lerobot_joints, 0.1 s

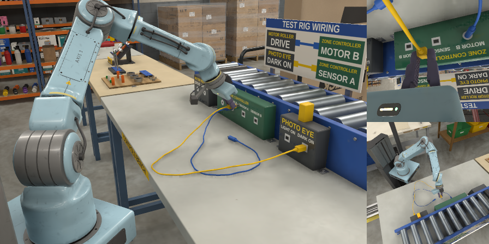R joints -27 50 -63 99 52 38 -30, 652 -164 109, 41 -34 -85, 63 78 0, 14. Torso joints 483. Base. Camera -348 -551 448, 81 46 -35, 48 -88 -4
{"j1.pos": -27.4, "j2.pos": 49.9, "j3.pos": -62.7, "j4.pos": 98.7, "j5.pos": 51.7, "j6.pos": 37.6, "j7.pos": -30.3, "grip.pos": 20, "t1.pos": 483.4, "forward.pos": 0.0, "left.pos": 0.0, "turn_left.pos": 0.0}

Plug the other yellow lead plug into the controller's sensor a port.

{"j1.pos": -27.1, "j2.pos": 50.4, "j3.pos": -62.2, "j4.pos": 98.4, "j5.pos": 52.2, "j6.pos": 37.4, "j7.pos": -30.3, "grip.pos": 0, "t1.pos": 483.2, "forward.pos": 0.0, "left.pos": 0.0, "turn_left.pos": 0.0}
